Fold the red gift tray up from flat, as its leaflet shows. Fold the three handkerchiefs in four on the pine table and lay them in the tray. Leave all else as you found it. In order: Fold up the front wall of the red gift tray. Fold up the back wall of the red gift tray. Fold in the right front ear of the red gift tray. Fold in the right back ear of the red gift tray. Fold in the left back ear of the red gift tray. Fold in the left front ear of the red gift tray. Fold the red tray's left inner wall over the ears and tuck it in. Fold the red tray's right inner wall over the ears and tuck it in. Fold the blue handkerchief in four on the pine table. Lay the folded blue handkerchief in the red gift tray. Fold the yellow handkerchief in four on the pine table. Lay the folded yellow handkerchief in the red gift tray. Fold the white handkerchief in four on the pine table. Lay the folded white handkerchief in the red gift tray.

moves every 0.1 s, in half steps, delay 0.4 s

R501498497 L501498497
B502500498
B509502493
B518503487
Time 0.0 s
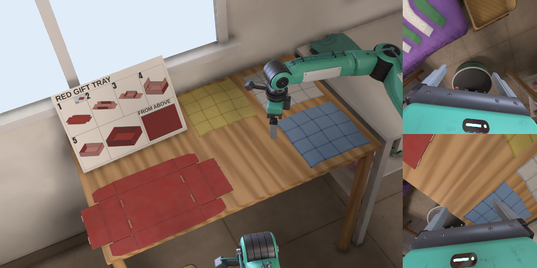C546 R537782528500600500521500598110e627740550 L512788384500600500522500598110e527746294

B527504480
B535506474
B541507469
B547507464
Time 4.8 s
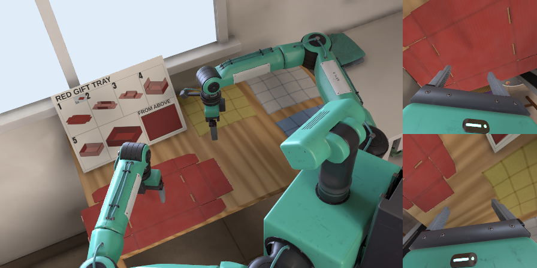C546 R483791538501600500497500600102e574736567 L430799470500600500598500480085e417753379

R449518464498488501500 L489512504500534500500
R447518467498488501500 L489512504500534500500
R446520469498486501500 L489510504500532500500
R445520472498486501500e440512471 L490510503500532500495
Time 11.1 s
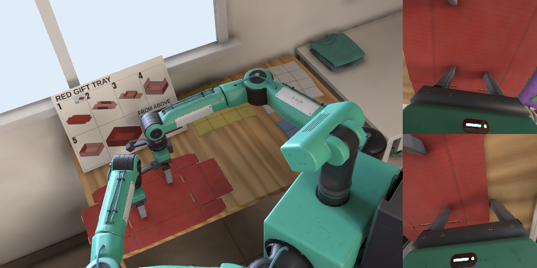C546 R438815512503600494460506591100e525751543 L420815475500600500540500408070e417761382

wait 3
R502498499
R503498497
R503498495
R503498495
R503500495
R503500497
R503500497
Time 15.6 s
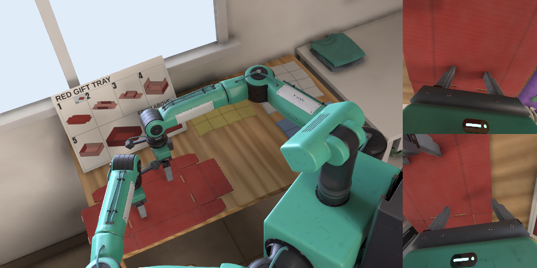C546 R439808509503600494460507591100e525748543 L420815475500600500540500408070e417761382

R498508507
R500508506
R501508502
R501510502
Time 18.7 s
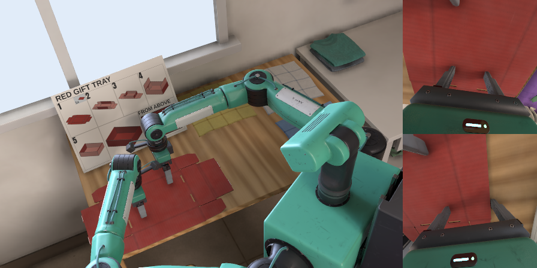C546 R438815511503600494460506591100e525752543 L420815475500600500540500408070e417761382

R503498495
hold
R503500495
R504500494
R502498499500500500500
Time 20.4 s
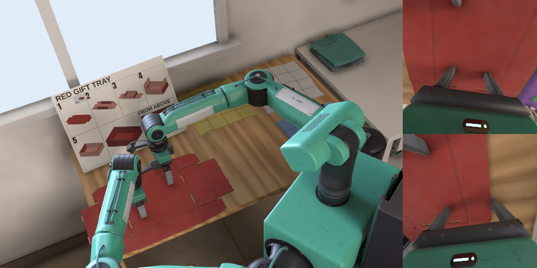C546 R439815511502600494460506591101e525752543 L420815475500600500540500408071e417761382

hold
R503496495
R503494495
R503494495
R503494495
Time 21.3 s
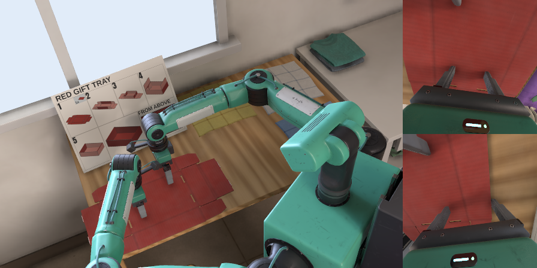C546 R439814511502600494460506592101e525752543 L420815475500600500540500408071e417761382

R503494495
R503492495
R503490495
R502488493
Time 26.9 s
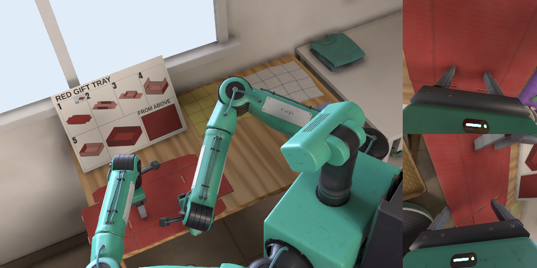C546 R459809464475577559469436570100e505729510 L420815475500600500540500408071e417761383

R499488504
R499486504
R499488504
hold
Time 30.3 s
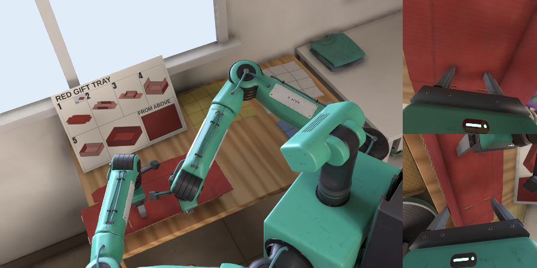C546 R455798473480587546465450579101e514725523 L419815475500600500541500409070e417761383

R492508526486502494500
R492510521486500496500
R493510519488500495500
R494508514492500496500
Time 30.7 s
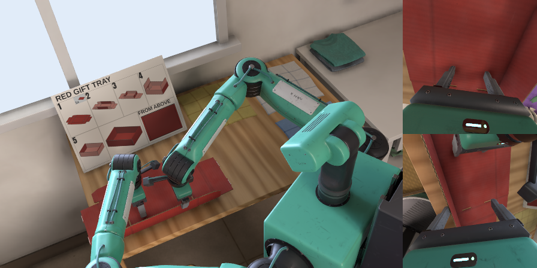C546 R453798478486594531462466586101e518730532 L419815475500600500541500409070e417761383

R497506511497502499500
R498504507500502500500
hold
hold
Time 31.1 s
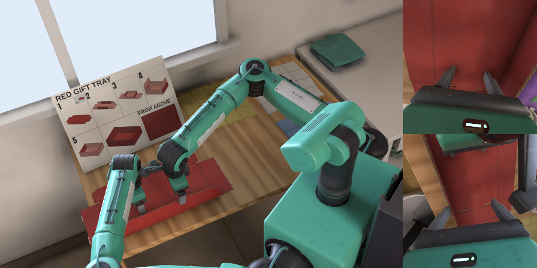C546 R451800482491598519461478589101e521735537 L419815475500600500541500409070e417761383

hold
R502502499500500500500
R504504494497500499500
R507504489497500499500
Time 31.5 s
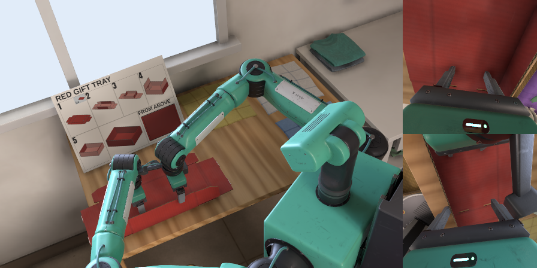C546 R451800483492598517461481590100e521736537 L419815475500600500541500409070e417761383

R508502487497500499500
R508500487497500499500
R506500487497500499500e496496495
Re496496495
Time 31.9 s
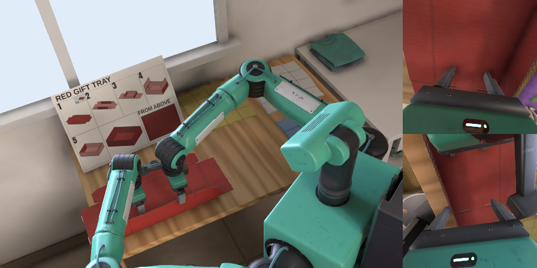C546 R451801482493599516460483590100e521736537 L419815475500600500541500409070e417761383

hold
R502498499
hold
hold
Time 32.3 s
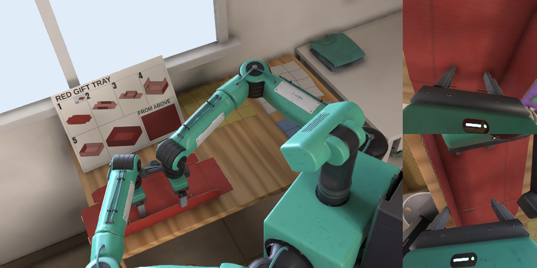C546 R453801479494599513460485590100e521736537 L419815475500600500541500409070e417761383

L503512497500502500491
hold
hold
L501514497500500500500
L501520497500500500492
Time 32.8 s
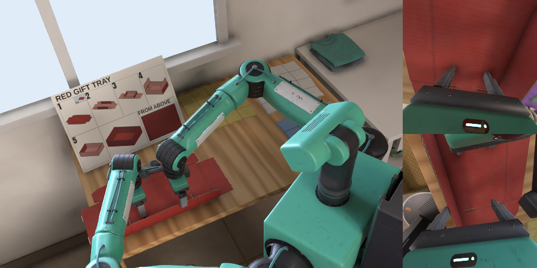C546 R453801479494599514460485590100e521736537 L419815475500600500541500409070e417761383

L501522497
R501500502
L502524499
L502526499
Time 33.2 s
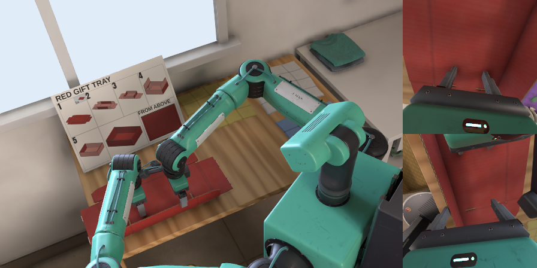C546 R453801479494599514460485590100e521736537 L420815475500600500540500408062e417761383

hold
L502528499
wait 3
R495500512499500498500
R492502521497502499500
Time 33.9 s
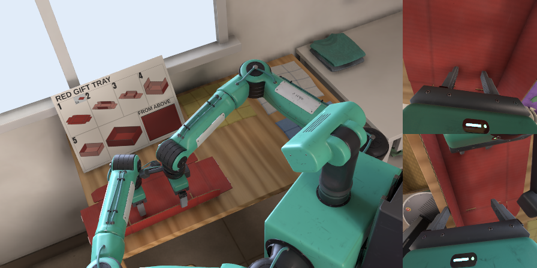C546 R453801478494599513460485590100e521736537 L420815475500600500540500409055e417761383

R490504526497502499500
R490504526497500499500
R491508524495500497500
R491512524493500498500
R490514522493500498500
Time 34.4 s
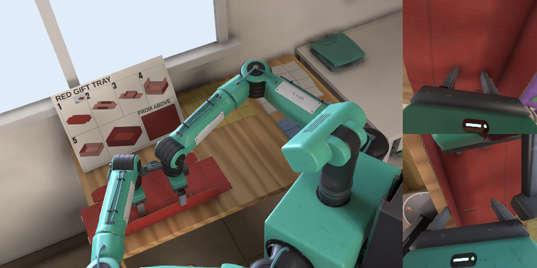C546 R452801481495599512460487591101e521737538 L420815475500600500540500409055e417761383

R492514520492500496500
R495514516495500497500
R495512512497500499500
hold
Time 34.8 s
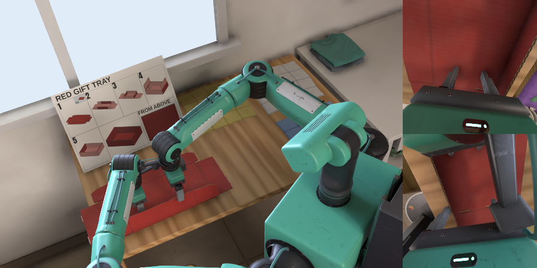C546 R450802485497600507460492591100e523740540 L420815475500600500540500409055e417761383

R499504504
hold
hold
hold
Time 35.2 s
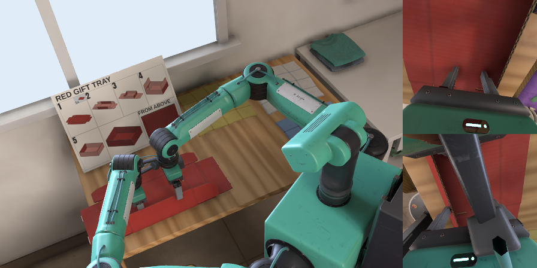C546 R449805488499600503460497591100e524743541 L420815475500600500540500409055e417761383

R503494495500502500500
R506484487
R508468485499500498500
R505458488e501476496
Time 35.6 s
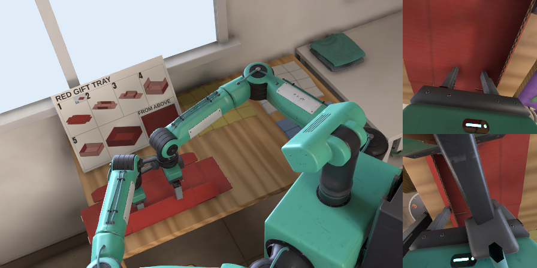C546 R449805488499600503460497591100e524743541 L420815475500600500540500409055e417761383

R490466516497500499500e501480497
R474482544495500497500
R466500564493500498500
R465510568
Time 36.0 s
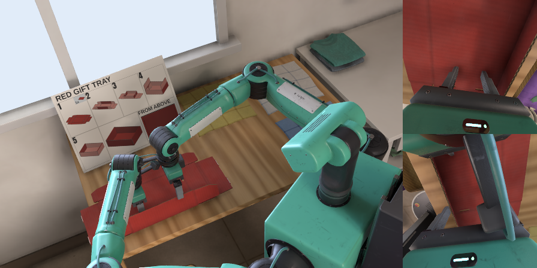C546 R450800485500600502460498592100e524741541 L420815475500600500540500409055e417761383

R464516570497500499500
R465520566496500499500
R468530563496500499500e492520496
R470538558497500499500
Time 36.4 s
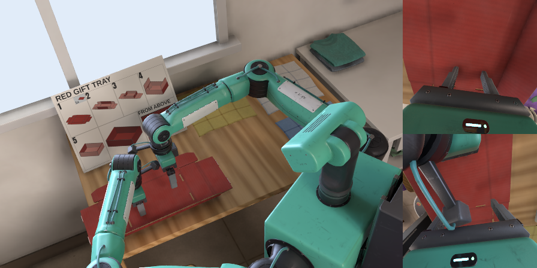C546 R444797495501600498460502592100e524740541 L420815475500600500540500409055e417761383

R480546536
R492550513
R499542503
R501530502
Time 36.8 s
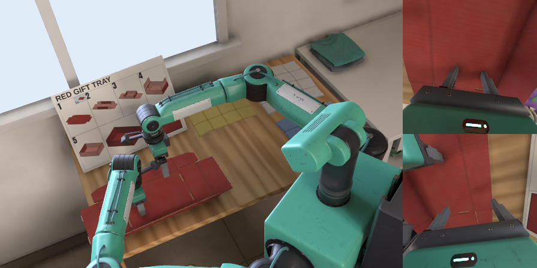C546 R437801508502600495460505592100e524745541 L420815475500600500540500409055e417761383

R500516500
hold
hold
hold
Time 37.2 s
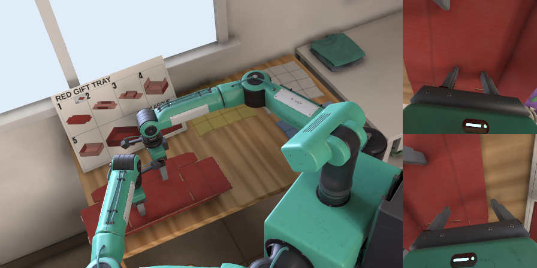C546 R435812513503600495460506591100e522751541 L420815475500600500540500409055e417761383

hold
R502504499
R502506499
R502506499
R500504500
R500504500
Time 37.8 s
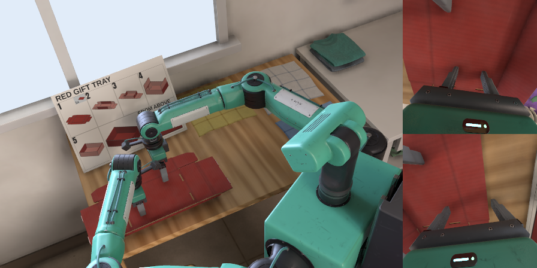C546 R435813513502600495460506592100e522752541 L420815475500600500540500408055e417761383

hold
hold
R500502500
hold
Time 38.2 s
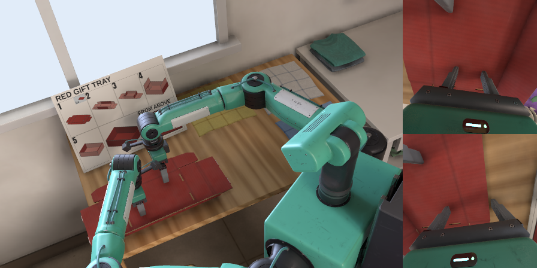C546 R435814512503600495460506592100e522752541 L420815475500600500540500408055e417761383

hold
R501502502
hold
R501502502
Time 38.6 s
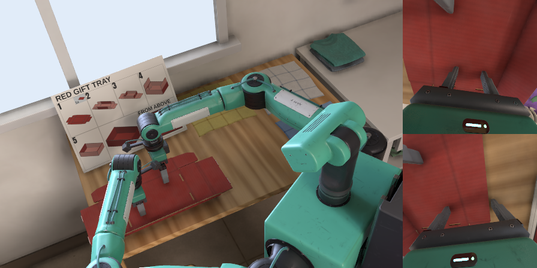C546 R435815512503600495460506592100e522753541 L420815475500600500540500408055e417761383

R500502500
R500504500
hold
R500500500
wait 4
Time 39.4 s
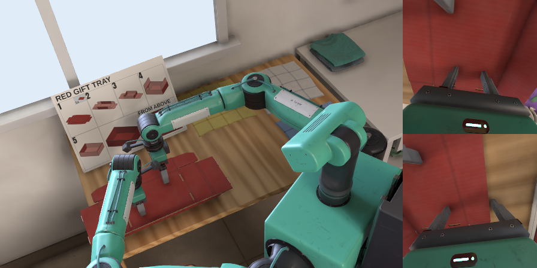C546 R435815512502600495460505592100e522753541 L420815475500600500540500408055e417761383

hold
R502500499
R503500497
R504500494
R502500493
R503500495
R502500493
hold
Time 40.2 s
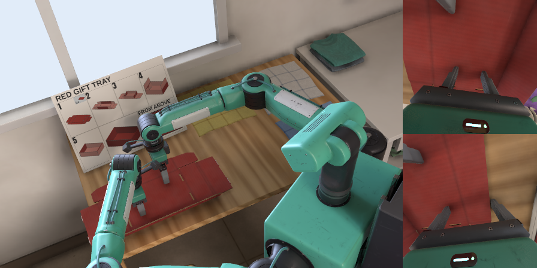C546 R435815512502600495460506592100e523753541 L420815475500600500540500408055e417761383

hold
hold
R504500492
R505502490
R505502488
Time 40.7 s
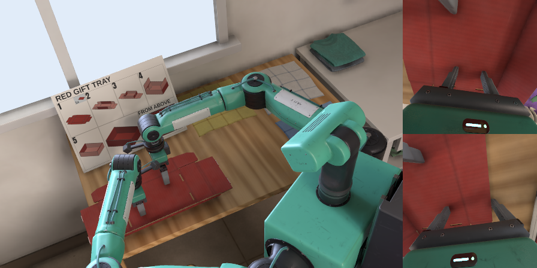C546 R436815511502600496460505592101e523753541 L420815475500600500540500408055e417761383

hold
R503500489
hold
hold
R503498489
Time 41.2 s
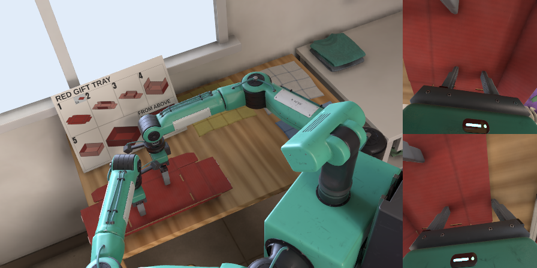C546 R436815511502600496460504592102e523753541 L420815475500600500540500408055e417761383

R503494489
R502490487
R502488487
R504486486
R503484484
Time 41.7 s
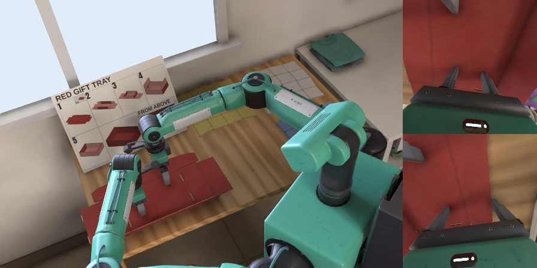C546 R436815511502600496460504592102e523753541 L420815475500600500540500408055e417761383

R503484484
R503484484
hold
R502496487
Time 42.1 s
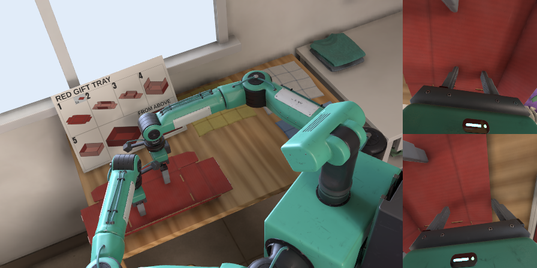C546 R436812510502600496461504592102e523751541 L420815475500600500540500408055e417761382

hold
hold
R501492485
R503486482
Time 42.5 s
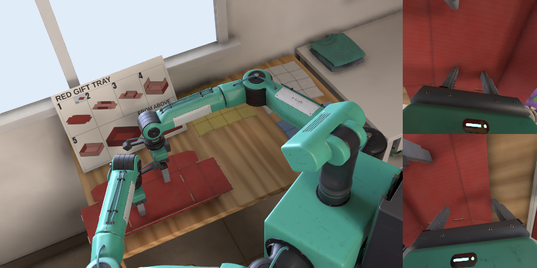C546 R437810510502600496461504592102e523750541 L420815475500600500539500408055e417761382

R504484480
R503484489
R504484492
R505486490
R505486490
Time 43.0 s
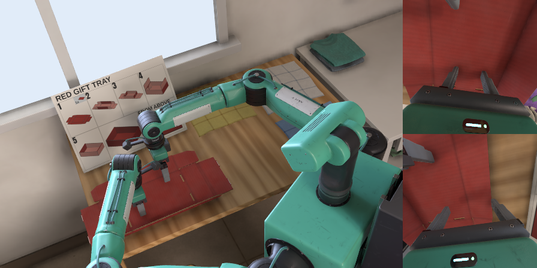C546 R437808508502600496460505592100e523749541 L420815475500600500539500408055e417761382

R505486488
R505490488
R503492491
hold
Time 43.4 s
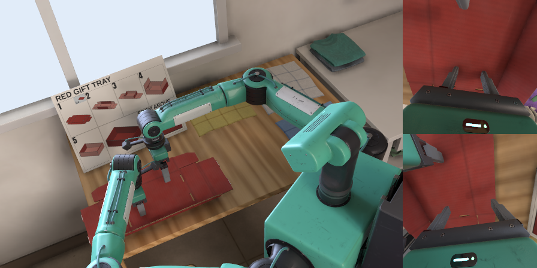C546 R438805506502600495460505592100e523748541 L420815475500600500539500408055e417761383

R502498499
hold
hold
hold
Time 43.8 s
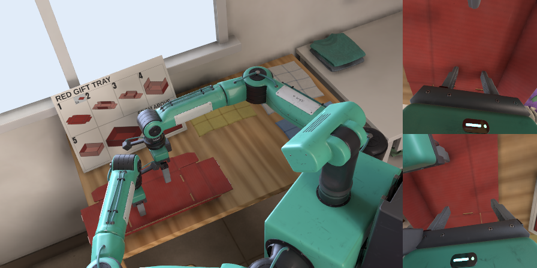C546 R439802503502600495460505592100e523747541 L420815475500600500539500408055e417761383

R497502505497500499500e497496497
R497502509
R497502509496500499500
R497502509495500497500
R495502510495500497500
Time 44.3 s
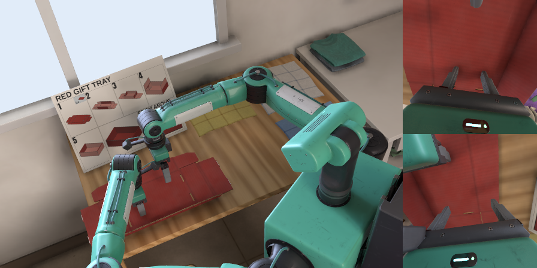C546 R439802503502600495460506592100e523747541 L420815475500600500539500408055e417761383

R495502510
R497504511496500499500
R497504509496500499500
R497502509495500497500
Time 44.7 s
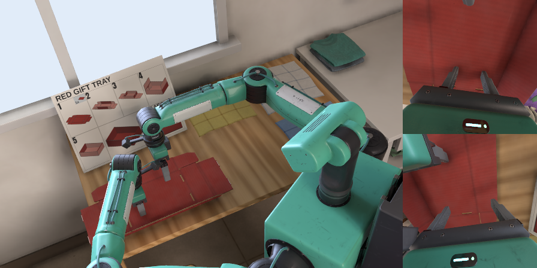C546 R438802505504600492460509591100e523747541 L420815475500600500539500408055e417761383

R497502509
R497504509497500499500
R495506510496500499500
R497506509496500499500
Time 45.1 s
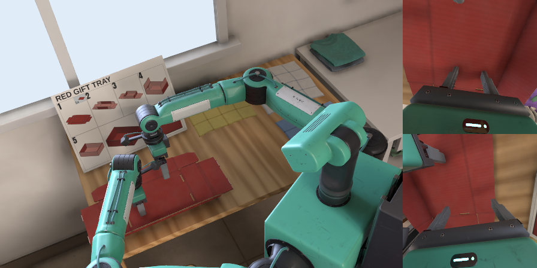C546 R437803507505599489460512591100e523748541 L420815475500600500539500408055e417761383

R497506509497500499500
R497506509497500497500
R496506508495500497500
R497506509496500499500
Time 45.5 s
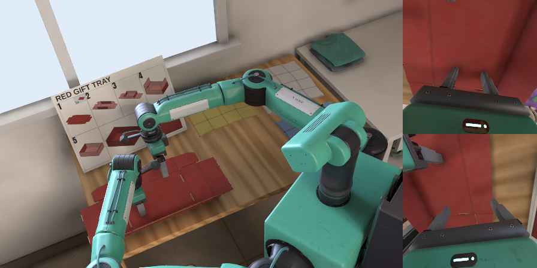C546 R436804509506599486460515590100e523749541 L420815475500600500539500408055e417761383

R499506509496500499500
R499506509
R498508507
R499510503
